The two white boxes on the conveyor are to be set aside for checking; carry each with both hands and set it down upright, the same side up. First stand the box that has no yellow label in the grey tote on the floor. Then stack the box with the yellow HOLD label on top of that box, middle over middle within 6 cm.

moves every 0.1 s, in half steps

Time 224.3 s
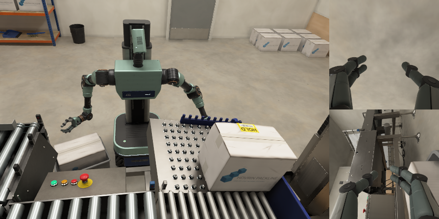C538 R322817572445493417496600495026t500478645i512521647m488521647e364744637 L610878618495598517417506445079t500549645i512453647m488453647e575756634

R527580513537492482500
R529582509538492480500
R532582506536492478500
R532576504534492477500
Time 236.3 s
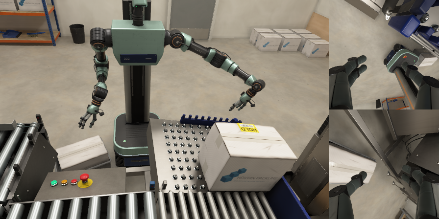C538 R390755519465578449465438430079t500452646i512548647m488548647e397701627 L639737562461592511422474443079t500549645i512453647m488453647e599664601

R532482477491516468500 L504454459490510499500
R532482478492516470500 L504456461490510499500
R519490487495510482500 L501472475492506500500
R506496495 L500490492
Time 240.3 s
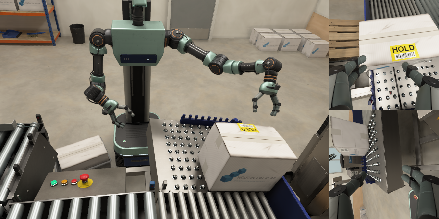C538 R461707484580556478442581497079t500452646i512548647m488548647e401712567 L634668466488577437401489505079t500549645i512453647m488453647e591652558

R535456488527498473500 L477482440489498496500
R535460488529498475500 L475488440490496497500
R535458488529496475500 L474492442490496497500
R535458490529494475500 L472498443492496498500
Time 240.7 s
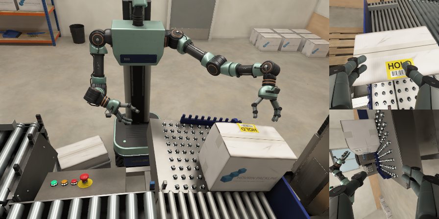C538 R470698482590543491458590514079t500452646i512548647m488548647e405710558 L629666452491572432400491503079t500549645i512453647m488453647e586650550

R532458491529494475500 L471502445494496498500
R530458492530496478500 L469508446494496498500
R530458492531494480500 L466514448496496499500
R530458492531492480500 L464518447496494499500
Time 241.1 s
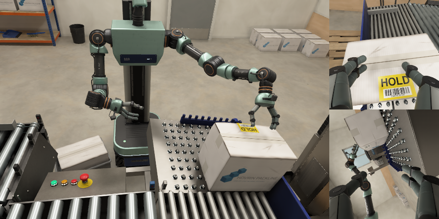C538 R477689480595529503471590533079t500452646i512548647m488548647e410707550 L623669440493570429400491501079t500549645i512453647m488453647e580648543

R530460492531492482500 L465518451
R523466494526494485500 L470516461497496497500
R516476497518496489500 L479510474
R508486500510498495500 L487506488
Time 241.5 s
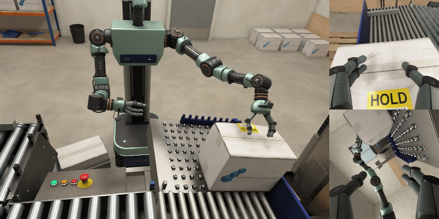C538 R482683479598519511478585547079t500452646i512548647m488548647e414704545 L618672432496569428400492498079t500549645i512453647m488453647e575647539

hold
hold
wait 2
L497496503
R496498501 L496496505
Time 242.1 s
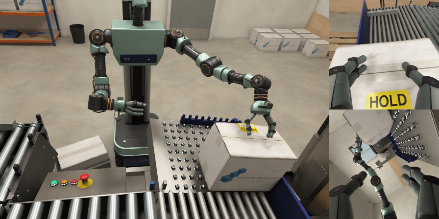C538 R482683479598519511478585547079t500452646i512548647m488548647e414703544 L618672432496569428400493498079t500549645i512453647m488453647e575646538

R495496503 L496494505
hold
hold
hold
L492510504502496501500
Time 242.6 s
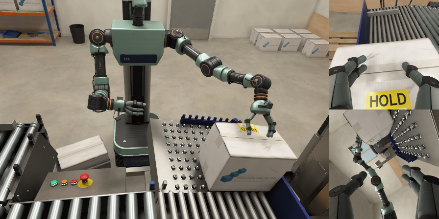C538 R481682479598519511478585547079t500452646i512548647m488548647e414703544 L618672432496569428400493498079t500549645i512453647m488453647e575646538

L490524505506494502500
L488532505506496500500
L489528503506496500500
L491524503506496502500
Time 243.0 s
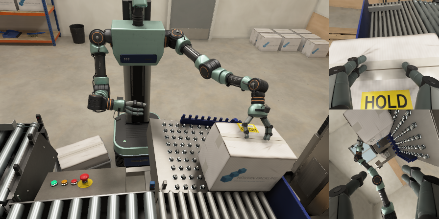C538 R481682479598519511478585547079t500452646i512548647m488548647e414703544 L616678432498572431400492494079t500549645i512453647m488453647e573650538

L492518506
L491518514504498499500
L491518529508500500500t500501501
L489516549512502502500
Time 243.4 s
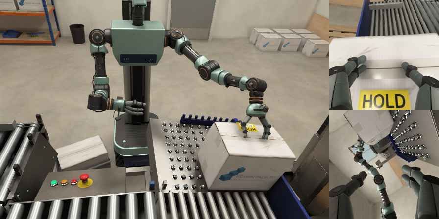C538 R481682479598519511478585547079t500452646i512548647m488548647e414703544 L615678435499573432401492493079t500548645i512453647m488452647e574654540

L488516565514502502500m500501500
L486516573514502502500
L484514577515502500500
L485514575515504500500t500502500
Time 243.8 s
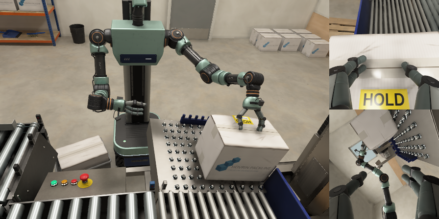C538 R481682479598519511478585547079t500452646i512548647m488548647e414703544 L613678450497578437401491493079t500548646i512453647m488452646e579665550

R500500500 L485514575514504502500m500502500
L485514575514504502500
L487514576515502500500
L487514576515502500500m500502501
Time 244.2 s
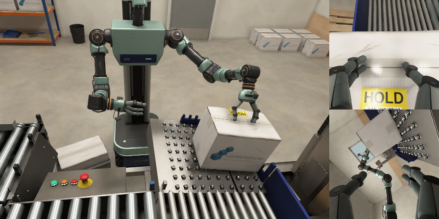C538 R481682479598519511478585547079t500452646i512548647m488548647e414703544 L611678465495583444401490494080t500549645i512453647m488452646e586669561

L485512575514504502500
L485512575514504502500
L485512575514502502500
L487512576514502502500t500500501
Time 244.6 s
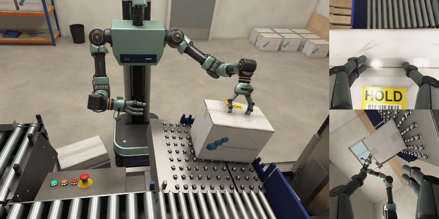C538 R481682479598519511478585547079t500452646i512548647m488548647e414703544 L608678481494587451401489494080t500549645i512453647m488452647e593668575

L486512573514504502500
L487512567514504502500
L488512557512502502500
L489512541508502502500t500499500
